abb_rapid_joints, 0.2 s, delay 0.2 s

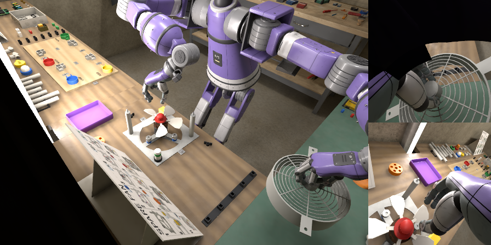R joints 124 2 -105 101 86 -107 157, 422 19 178, 0 1 -100, 48 -88 -1, 33, tips 15 23 124, 24 70 125, 6 71 126, -10 40 66. L joints 110 84 -83 50 124 -99 -94, 363 584 217, 0 -1 -100, -43 90 -1, 28, tips 16 -25 124, 24 -68 125, 6 -68 125, -10 -43 55. Torso joints 471. Base. Camera 841 566 727, -52 -49 -70, -72 70 4
T_ROB_R: MoveAbsJ [123.7,2.3,-105.2,101.1,85.9,-107.3,156.9], vmax, fine, tool0;
T_ROB_R: g_MoveTo 32.7;
T_ROB_R: Set_thumb [15.1,22.9,124.1];
T_ROB_R: Set_index [23.9,70.4,125.1];
T_ROB_R: Set_middle [6.4,70.6,125.5];
T_ROB_R: Set_ring [-9.8,39.9,65.7];
T_ROB_L: MoveAbsJ [109.6,84.1,-82.9,49.7,123.8,-99.1,-94.4], vmax, fine, tool0;
T_ROB_L: g_MoveTo 28.5;
T_ROB_L: Set_thumb [15.7,-24.7,124.3];
T_ROB_L: Set_index [24.2,-68.0,125.4];
T_ROB_L: Set_middle [6.0,-68.3,124.8];
T_ROB_L: Set_ring [-10.4,-43.4,55.3];
Set_torso [471.4];
Set_base [0.0,0.0,0.0];

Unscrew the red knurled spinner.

T_ROB_R: MoveAbsJ [116.3,-3.0,-102.3,91.1,85.4,-112.3,163.7], vmax, fine, tool0;
T_ROB_R: g_MoveTo 32.9;
T_ROB_R: Set_thumb [15.4,23.1,124.6];
T_ROB_R: Set_index [23.8,70.1,125.6];
T_ROB_R: Set_middle [6.3,70.7,125.5];
T_ROB_R: Set_ring [-9.8,40.1,65.1];
T_ROB_L: MoveAbsJ [96.1,86.6,-89.9,52.8,136.5,-78.6,-96.0], vmax, fine, tool0;
T_ROB_L: g_MoveTo 13.5;
T_ROB_L: Set_thumb [17.1,-43.6,119.3];
T_ROB_L: Set_index [22.9,-57.2,122.7];
T_ROB_L: Set_middle [5.8,-59.8,122.0];
T_ROB_L: Set_ring [-10.4,-43.4,55.2];
Set_torso [470.5];
Set_base [-0.1,-0.1,0.0];
